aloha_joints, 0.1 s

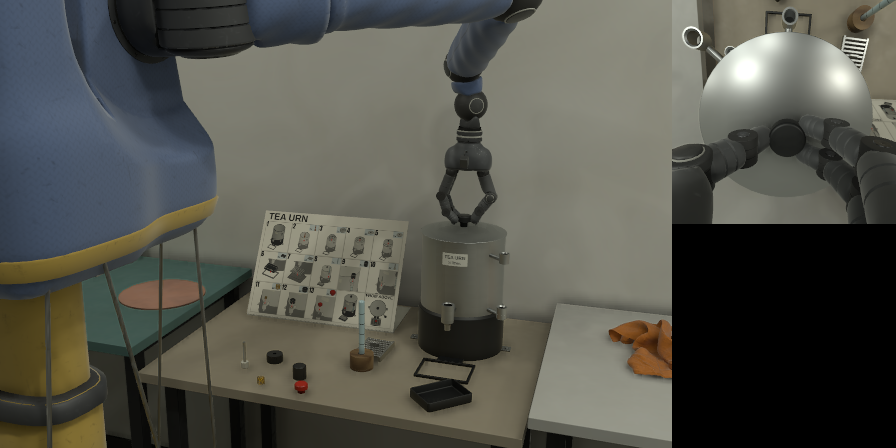R joints 96 33 -119 72 -68 13 32, 918 -334 333, -2 1 -100, -14 99 1, 23, tips 0 -23 176, 15 24 178, -15 23 177. Torso joints 923. Base. Camera -774 -907 779, 85 46 -26, 48 -88 -1
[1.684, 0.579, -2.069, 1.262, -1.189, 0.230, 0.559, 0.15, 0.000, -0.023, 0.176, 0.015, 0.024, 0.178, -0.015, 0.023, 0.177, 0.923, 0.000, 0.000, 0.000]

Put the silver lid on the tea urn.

[1.684, 0.579, -2.068, 1.261, -1.190, 0.231, 0.558, 0.06, 0.000, -0.013, 0.174, 0.015, 0.017, 0.176, -0.015, 0.017, 0.176, 0.923, 0.000, 0.000, 0.000]
